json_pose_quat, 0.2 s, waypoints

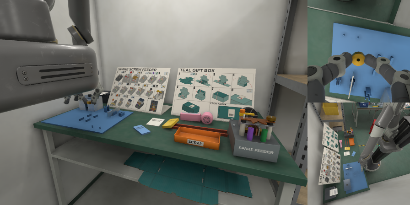R 421 244 947, -1 0 -100, -19 98 0, 19, tips 0 -23 176, 30 98 176, 0 19 178, -30 94 176. Base. Camera -98 -325 1130, 87 40 -27, 42 -91 -1
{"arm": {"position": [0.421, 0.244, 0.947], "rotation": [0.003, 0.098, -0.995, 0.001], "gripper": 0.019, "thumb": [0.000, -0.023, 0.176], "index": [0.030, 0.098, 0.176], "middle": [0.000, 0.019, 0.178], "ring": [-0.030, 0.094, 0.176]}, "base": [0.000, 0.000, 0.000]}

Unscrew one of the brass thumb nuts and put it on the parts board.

{"arm": {"position": [0.416, 0.293, 0.929], "rotation": [0.002, 0.085, -0.996, -0.003], "gripper": 0.004, "thumb": [0.000, -0.012, 0.172], "index": [0.030, 0.098, 0.175], "middle": [0.000, 0.004, 0.172], "ring": [-0.030, 0.095, 0.176]}}
